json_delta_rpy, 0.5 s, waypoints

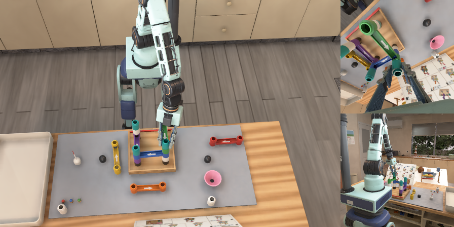R 506 65 218, 33 -11 -94, 31 95 -1, 31. Base. Camera 1231 16 1541, -55 5 -83, 7 100 1

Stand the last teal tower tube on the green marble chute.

{"arm": {"position": {"x": 0.4, "y": 0.1, "z": -4.0}, "grip": 0.32}, "base": {"forward": -0.2, "left": 0.0, "turn_left": 0.0}}
